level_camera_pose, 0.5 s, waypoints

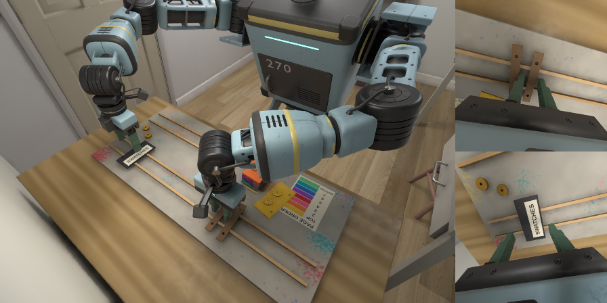R -307 482 513, -1 100 3, 79 3 -61, 69. L -24 526 302, 1 100 0, -81 1 59, 27. Base. Camera 561, -1 72 70, 100 2 0
R423620378499600503579503439069 L494631326501600500419501559027 B500500500

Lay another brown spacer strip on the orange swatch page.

L494633326501600500419501559011
